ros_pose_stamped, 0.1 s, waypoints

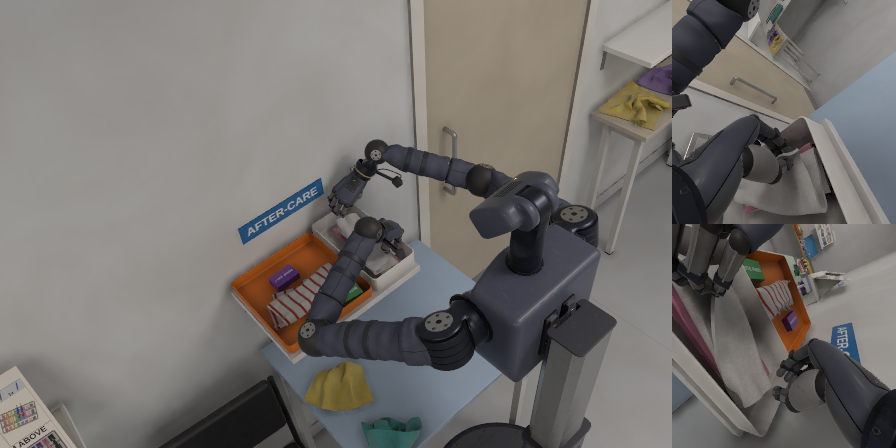R 687 22 428, 39 7 -92, -19 98 0, 13, tips 15 33 124, 21 61 125, 4 61 125, -13 60 121, -28 62 109. L 494 20 398, 24 3 -97, -14 99 0, 0, tips 16 -42 123, 21 -57 125, 4 -56 124, -12 -52 122, -27 -54 109. Base. Camera -460 776 1763, 60 -37 -71, -63 -77 -13
right_pose: {position: {x: 0.6869, y: 0.0216, z: 0.4280}, orientation: {x: -0.092, y: 0.975, z: 0.019, w: 0.200}}
right_gripper: {position: 0.0133}
right_thumb: {thumb_x: 0.0152, thumb_y: 0.0328, thumb_z: 0.1244}
right_index: {index_x: 0.0210, index_y: 0.0613, index_z: 0.1250}
right_middle: {middle_x: 0.0037, middle_y: 0.0610, middle_z: 0.1253}
right_ring: {ring_x: -0.0127, ring_y: 0.0601, ring_z: 0.1212}
right_little: {little_x: -0.0277, little_y: 0.0623, little_z: 0.1095}
left_pose: {position: {x: 0.4938, y: 0.0205, z: 0.3975}, orientation: {x: -0.068, y: 0.990, z: 0.009, w: 0.121}}
left_gripper: {position: 0.0000}
left_thumb: {thumb_x: 0.0162, thumb_y: -0.0417, thumb_z: 0.1228}
left_index: {index_x: 0.0211, index_y: -0.0570, index_z: 0.1252}
left_middle: {middle_x: 0.0043, middle_y: -0.0559, middle_z: 0.1242}
left_ring: {ring_x: -0.0124, ring_y: -0.0519, ring_z: 0.1218}
left_little: {little_x: -0.0274, little_y: -0.0535, little_z: 0.1094}
base: {forward: 0.0000, left: 0.0000, turn_left: 0.000}

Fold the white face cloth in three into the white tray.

right_pose: {position: {x: 0.6872, y: 0.0188, z: 0.4360}, orientation: {x: -0.092, y: 0.975, z: 0.019, w: 0.200}}
right_gripper: {position: 0.0295}
right_thumb: {thumb_x: 0.0149, thumb_y: 0.0237, thumb_z: 0.1243}
right_index: {index_x: 0.0210, index_y: 0.0701, index_z: 0.1250}
right_middle: {middle_x: 0.0037, middle_y: 0.0694, middle_z: 0.1246}
right_ring: {ring_x: -0.0127, ring_y: 0.0699, ring_z: 0.1216}
right_little: {little_x: -0.0278, little_y: 0.0726, little_z: 0.1095}
left_pose: {position: {x: 0.4936, y: 0.0208, z: 0.3972}, orientation: {x: -0.071, y: 0.990, z: 0.011, w: 0.123}}
left_thumb: {thumb_x: 0.0165, thumb_y: -0.0478, thumb_z: 0.1207}
left_index: {index_x: 0.0206, index_y: -0.0513, index_z: 0.1231}
left_middle: {middle_x: 0.0043, middle_y: -0.0556, middle_z: 0.1243}
left_ring: {ring_x: -0.0124, ring_y: -0.0523, ring_z: 0.1217}
left_little: {little_x: -0.0275, little_y: -0.0534, little_z: 0.1093}
base: {forward: -0.0007, left: 0.0000, turn_left: 0.000}
